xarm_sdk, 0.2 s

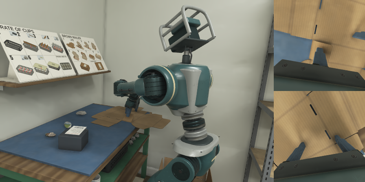R 612 -275 28, 19 -1 -98, -8 -100 0, 101. L 507 -120 54, 25 6 -97, 23 -97 0, 0. Base. Camera -436 928 518, 63 -75 -19, -76 -65 6
right.set_servo_cartesian([611.7, -274.9, 28.3, -180.0, -10.9, -4.6])
right.set_gripper_position(779)
left.set_servo_cartesian([507.4, -119.5, 53.9, -179.8, -14.8, 13.5])
left.set_gripper_position(0)
base.move(0.0, 0.0, 0.0)

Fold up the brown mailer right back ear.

right.set_servo_cartesian([610.7, -274.3, 17.4, -179.7, -10.4, -4.7])
right.set_gripper_position(781)
left.set_servo_cartesian([510.1, -127.7, 36.9, -179.8, -14.8, 13.5])
base.move(0.1, -0.1, 0.0)
